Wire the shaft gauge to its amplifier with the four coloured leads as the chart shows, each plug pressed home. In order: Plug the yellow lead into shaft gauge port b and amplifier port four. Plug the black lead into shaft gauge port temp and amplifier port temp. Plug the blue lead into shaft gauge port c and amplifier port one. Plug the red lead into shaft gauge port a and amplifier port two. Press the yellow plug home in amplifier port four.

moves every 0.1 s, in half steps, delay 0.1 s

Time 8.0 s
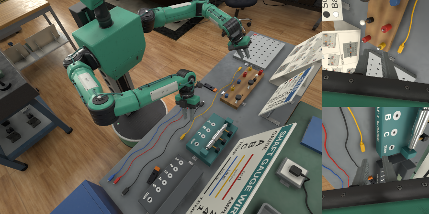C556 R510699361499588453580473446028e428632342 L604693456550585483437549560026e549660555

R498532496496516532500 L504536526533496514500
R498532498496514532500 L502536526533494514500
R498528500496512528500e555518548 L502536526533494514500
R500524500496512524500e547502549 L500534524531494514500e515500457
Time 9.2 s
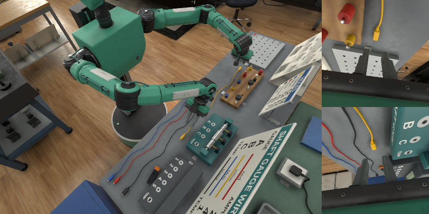C556 R511710361458578453574500433028e448637359 L605710468528591531426500567026e554663537

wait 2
R496498498 L496496500
hold
L496496498
L496496498
hold
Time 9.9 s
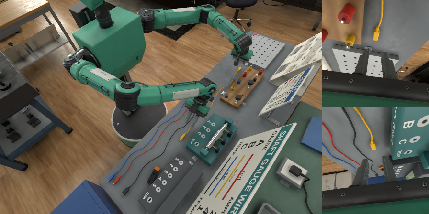C556 R510710361458578453574500433028e448637359 L605710468528591531426500567026e554663537

R494500498 L498500502502500500500
R487510493 L500514504506502496500
R481522483 L502532506507504491500
R474532476500498500500 L507546508511506489500
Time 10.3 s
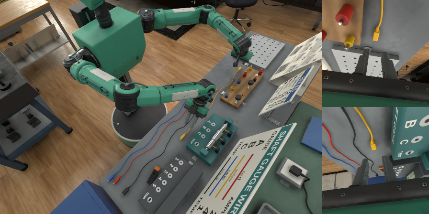C556 R509712360458578453574500433028e448637358 L605713468531589533426500568026e554663537

R468538474 L509552507513508487500
R468540474 L504550506509506489500
R472540476500498500500 L502542504506504494500
R479536483 L500530502504502496500
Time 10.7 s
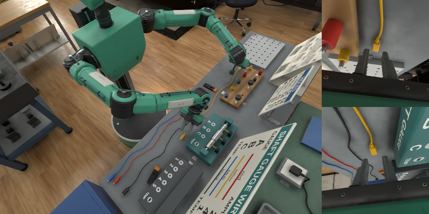C556 R503721354459578453575500434028e443641353 L607724470539584538430500571026e554667536

R485534489e500518498 L498522500502502498500
R492526497 L498516500
R496518500 L498512502
R498514500
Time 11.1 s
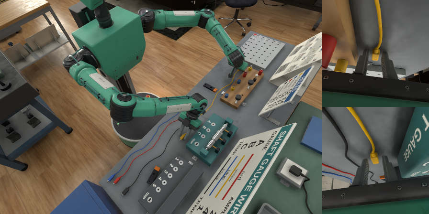C556 R501728352459578453576500435028e442644351 L608729470540583539430500572026e553669536

R500512500
hold
hold
R498508500500500498472 L498506500500500500475
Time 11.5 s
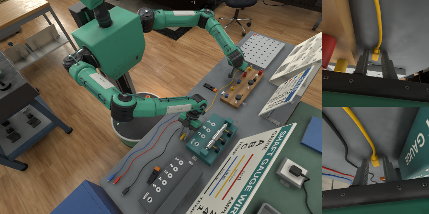C556 R500729352458577453576501434028e443646352 L607729470541583539431500572025e553669535

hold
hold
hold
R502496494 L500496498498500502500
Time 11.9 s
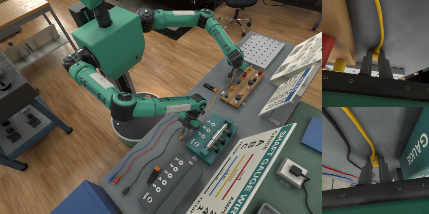C556 R500729352458577453575501434013e443646352 L607729470541582539430500572013e553670535

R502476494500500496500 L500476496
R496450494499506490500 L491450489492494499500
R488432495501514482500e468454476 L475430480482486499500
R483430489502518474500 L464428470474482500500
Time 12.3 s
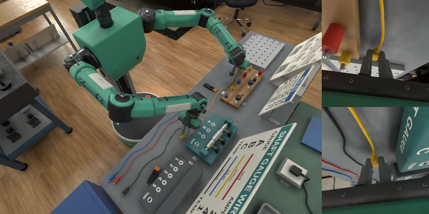C556 R501724351460579453574498433013e440643350 L607725468539584538429502570013e554668536

R483434485502520472500 L461434461472480500500
R483448481502522472500 L458448451472480500500
R482462475502522470500 L454462443470478500500
R480474471502520472500 L450474439470478500500e504502478
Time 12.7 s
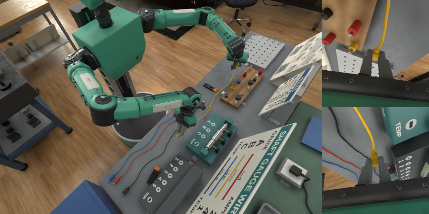C556 R497709347473587460559482421013e429633342 L598710458535591523418517555013e554666536

R478478471502520472500 L447480435472480500500
R476484470502522470500 L447482431472480500500
R476488468502522470500 L445486430470480500500
R478490467502520472500e438498474 L445490428470480498500
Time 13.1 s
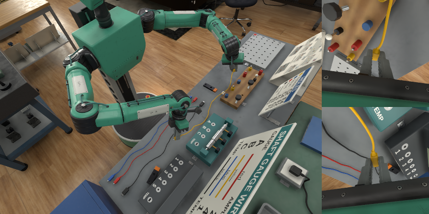C556 R493706341487593464540472413013e415631334 L587705443532594507411527536013e555667532

R478490467502520472500e438502476 L445492426470480498500
R476492466502520472500e438506478 L445492426470478500500
R473494464502522470500 L443494424470478500500
R475494464502522470500 L443494426472480500500
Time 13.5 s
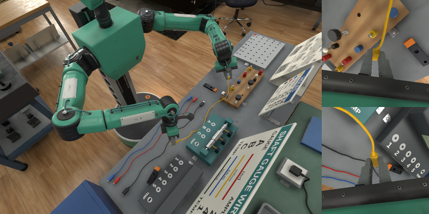C556 R488704333502594466519467408013e400631328 L574704427532594491407533513013e555672524

R475496464502520470500 L443494424470480500500
R475496464502520470500 L445494424470480498500
R476494466502520472500 L445496426470480498500e493524450
R478494465502520472500 L445496426470480500500
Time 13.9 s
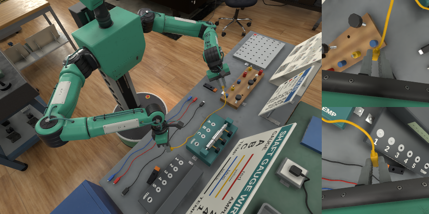C556 R483703325518592466496466406013e384635325 L562703410536590476407534490013e554678514

R477494463502522470500 L447494426470480500500
R477496463500522470500 L449494427470480498500
R477496461500522470500e448516500 L449496425470478498500
R479494463502520470500 L451496427470480500500
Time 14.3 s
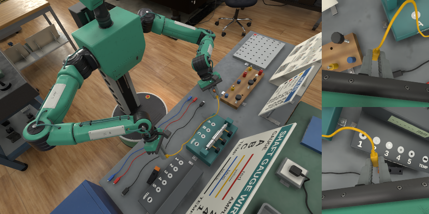C556 R478703316533587463473471408013e370639323 L550702393541583462410530468013e551684502

R481494461502520470500 L451496427470480500500
R483498461502520472500 L455494427470480498500
R485498461500520472500 L459496427470480498500e468526438
R491498459500522470500 L467500430470480500500e468524444
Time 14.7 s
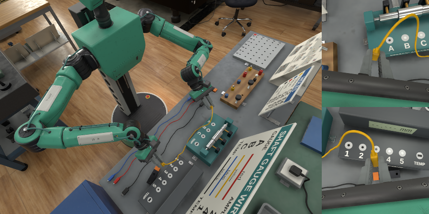C556 R475702307545579458453481414013e359643324 L540702376548573452417520448013e545691487

R499500456502522470500 L475502432470480500500e464526446
R505506456502520472500 L485506435470480498500e464524450
R511508457500516474500 L498508442474482498500e467522460
R512508465499514480500 L503508454478486500500e472518468
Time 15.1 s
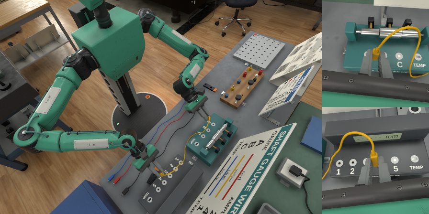C556 R475703298553570451438492422013e353648325 L536703362555563446425509434013e537696475

R510504477499510486500 L502504468484490499500
R505500490499506492500 L501502484492494499500
R502498498500502496500 L500500496496498500500
hold
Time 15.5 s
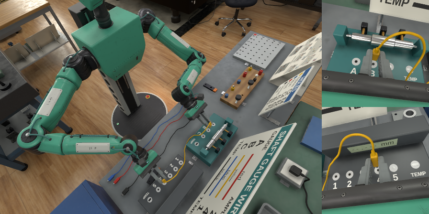C556 R477705292557563447431500427013e354651324 L536704354561556443431501427013e532699470

hold
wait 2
L502498504
R502496504 L504498506
R502494506
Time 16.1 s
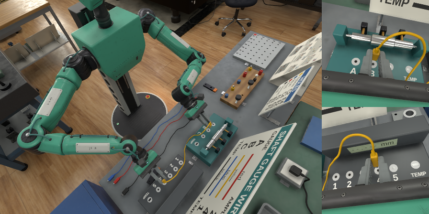C556 R477705292557563447431500427013e354652324 L536704354560556443431500427013e532699470

hold
hold
hold
R498512504 L496510502
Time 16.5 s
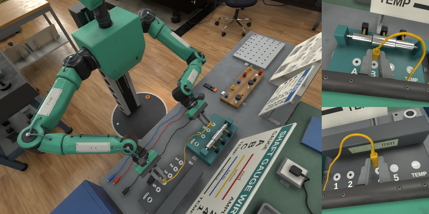C556 R477705292557563447431500427013e354651324 L536704354560556443431500427013e533699470

R496526504 L494522500500502500500
R496528502 L496524500
R496526502 L498520500
R496522504 L498518502
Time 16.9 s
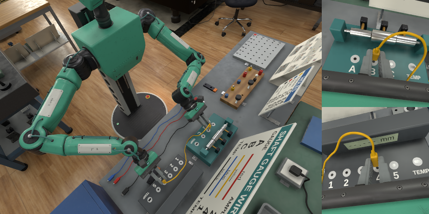C556 R477710292557563447431500427013e354654325 L536709354560556443431500428013e532701471

R498518504 L498516502
R500516502e512504499 L500514502
R500518502e512502497 L500518502
R500526502 L502522502e500508500
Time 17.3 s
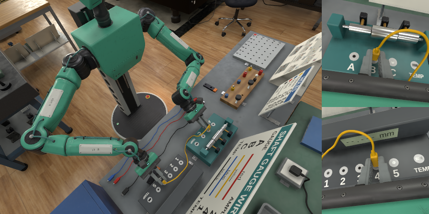C556 R476713292557562446431500427013e354655325 L535712354560555442431500428013e531702472

R500534502 L502526502
hold
hold
R500526502 L502506500
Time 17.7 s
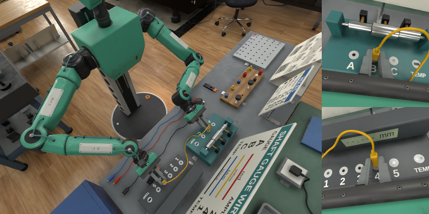C556 R476713292558560445431500427013e355655325 L535714354560554441431500428013e531703472

R500518502 L502500500
L502498502
R500516502
hold
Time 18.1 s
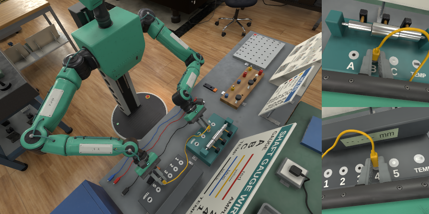C556 R476713292557561446431500427013e355655324 L535714354560556442431500428013e531703472

hold
R500510502
R500502504
R500498506
R499496508
R499500508
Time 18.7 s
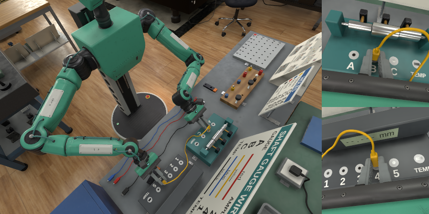C556 R476713292557562447431500427013e355654324 L535714354560556443431500428013e531703472

R500506504
R500514504
R500520502
R500526502 L500498502
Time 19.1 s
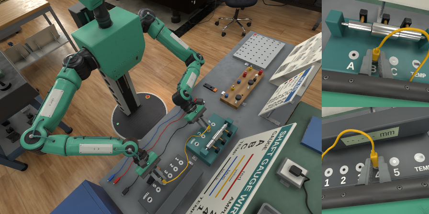C556 R476713293557562446431500427013e354655325 L535714354559556443431500428013e531703472

R500532502
R500534502
R500532502
R500524502
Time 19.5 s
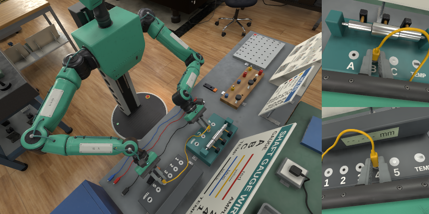C556 R476713293558560445431500427013e354656325 L535714354560556442431500428013e531703472

R500516502
hold
R500514504
hold
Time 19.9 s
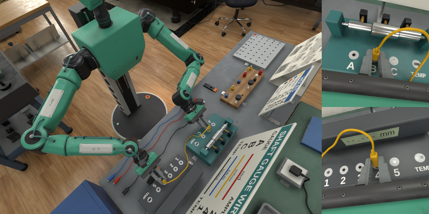C556 R476713293558561446431500427013e354655325 L535714354560556443431500428013e531703472

hold
R500504504
R500496502500500500500
R500492502496500494500
R500490502489500489500
R500490502485500485500
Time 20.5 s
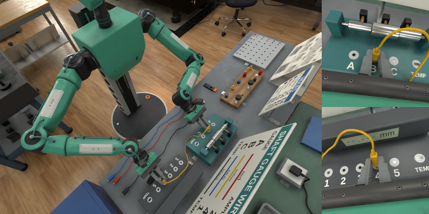C556 R476713293558560445431500427013e354656325 L535714354560556443431500428013e531703472

R502494502485500485500
R502496502489500489500
R500500502494500494500
R500504502
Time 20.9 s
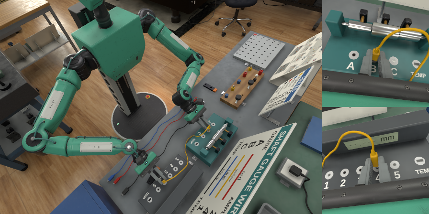C556 R477712292564549440431500427013e351660326 L535714354560556443431500428013e531703472

R500508504
R500508504
R500508502
hold
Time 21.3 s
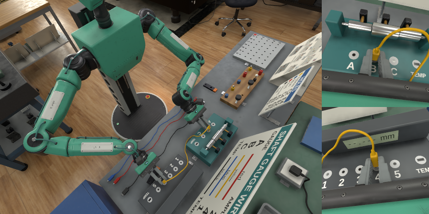C556 R477713292564547439431500427013e351661326 L535714354560556443431500428013e531703472

hold
hold
R498510504
R498516504
R500522504e512500497
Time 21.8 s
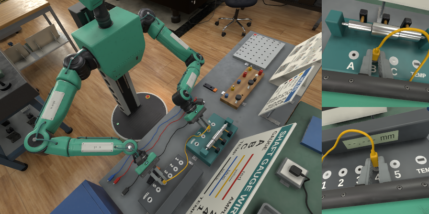C556 R477714292564546439431500427013e352662326 L535714354560556443431500428013e531703472

R500526502
R500526502
R500524502504500504500
R500516502
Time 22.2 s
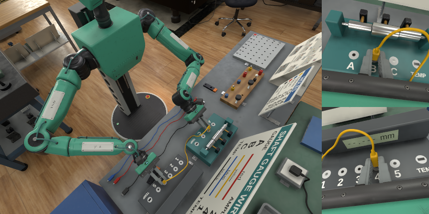C556 R477714292565545438431500427013e352662326 L535714354560556442431500428013e531703472

R500510502
R500508502
hold
hold
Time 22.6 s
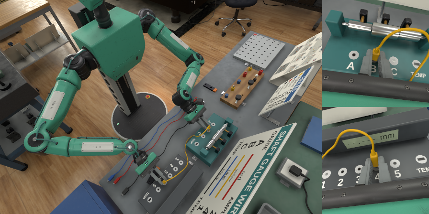C556 R477714292564546439431500427013e352661326 L535714354560556443431500428013e531703472

R500514502
R502520502
R502526500
R502530500
R502532500
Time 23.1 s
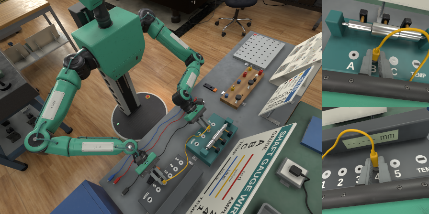C556 R477714292565544438431500427013e352662326 L535714354560556442431500428013e531703472

R502530500
R502524500
R500518500
R500512502
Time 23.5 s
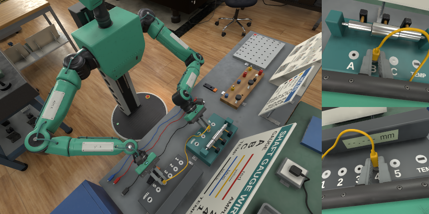C556 R477714292565545438431500427013e352662326 L535714354560556442431500428013e531703472

R500506502
hold
hold
R500506502498500496500
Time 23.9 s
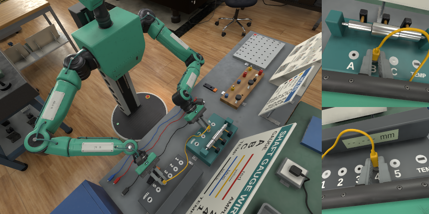C556 R477714292564546439431500427013e352662326 L535714354560556443431500428013e531703472

R498506504491500491500
R498506504491500491500
R498506504494500494500
R500510504
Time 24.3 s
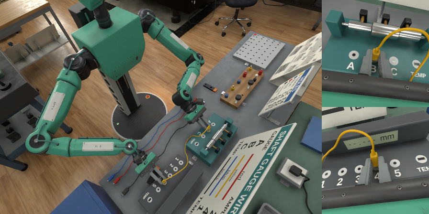C556 R476714293567538437431500427013e350665326 L535714354560556443431500428013e531703472

R500516502
R500520502502500502500
R500524502
hold
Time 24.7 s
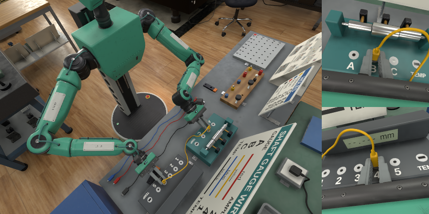C556 R476715293568535436431500427013e350667327 L535714354560556443431500428013e531703472

hold
R500508502
R500500502
R500498502e506490498
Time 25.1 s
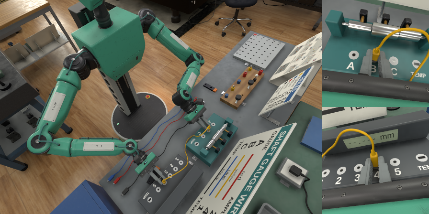C556 R476715293568536436431500427013e350667327 L535714354560556443431500428013e531703472

Re506492498
hold
hold
R500498502500500500513 L502498502500500500513
